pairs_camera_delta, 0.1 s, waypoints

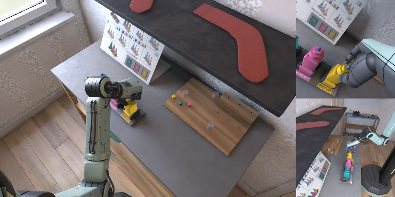R -83 6 906, 1 55 83, 70 -60 38, 14, tips 18 34 148, 23 80 150, 8 54 76, -14 52 67. Base. Camera 888, -1 -55 -83

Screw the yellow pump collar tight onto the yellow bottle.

position x=+0 y=-1 z=+0 rotation rx=+0.0 ry=-0.5 rz=-0.8 grip=-13 thumb thumb_x=+10 thumb_y=+32 thumb_z=-12 index index_x=+2 index_y=-31 index_z=-11 middle middle_x=+0 middle_y=-1 middle_z=+1 ring ring_x=+0 ring_y=-1 ring_z=+0 | base forward=+0 left=+0 turn_left=+0.0
